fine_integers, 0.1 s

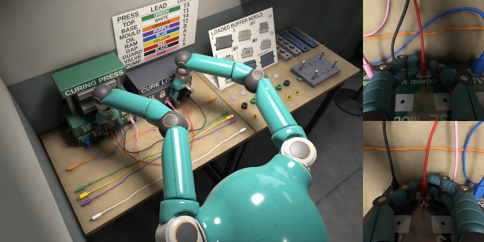R 657 -159 47, 2 1 -100, -10 100 1, 18, tips 0 -18 145, 12 17 146, -12 17 146. L 655 195 48, 6 0 -100, 8 100 1, 18, tips 0 18 146, 12 -17 147, -12 -17 147. Base. Camera -78 385 1025, 50 -38 -78, -56 -83 5
65693,-15852,4671,-1516,31146,191,1764,0,-1799,14516,1152,1676,14634,-1152,1674,14613,65537,19529,4807,1305,30797,88,1754,0,1785,14574,1151,-1681,14679,-1151,-1678,14670,0,0,0

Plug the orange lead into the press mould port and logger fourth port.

65205,-15961,6471,-1244,31157,188,1698,0,-1759,14512,1152,1728,14633,-1151,1714,14575,65080,19735,6507,1170,30803,92,1598,0,1670,14571,1151,-1690,14655,-1152,-1558,14668,0,0,0
